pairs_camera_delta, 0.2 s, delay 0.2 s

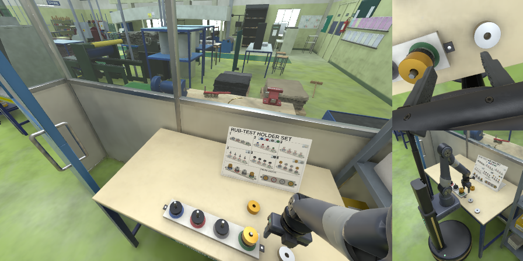R 294 392 525, -1 80 60, 93 23 -29, 68. Base. Camera 753, 0 -80 -61

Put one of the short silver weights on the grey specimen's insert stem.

position x=+58 y=+62 z=+18 rotation rx=-0.2 ry=+0.2 rz=-0.3 | base forward=+0 left=+0 turn_left=+0.0
